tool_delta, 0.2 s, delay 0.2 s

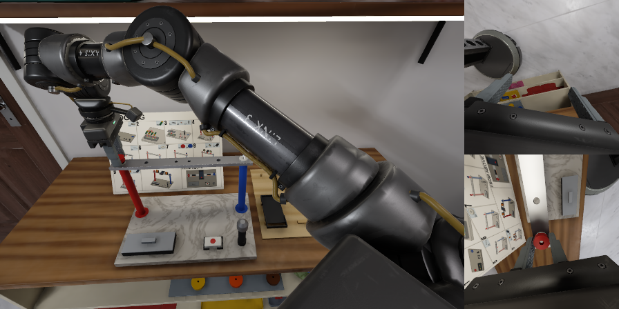R -307 358 439, 0 100 0, 16 0 -99, 29. L -511 384 -103, 0 100 0, -91 0 42, 110. Base. Head -38 38. Camera 619, 0 62 78, 100 0 0

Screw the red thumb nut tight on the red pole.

R501500500500500606495 L500500500 B500500500
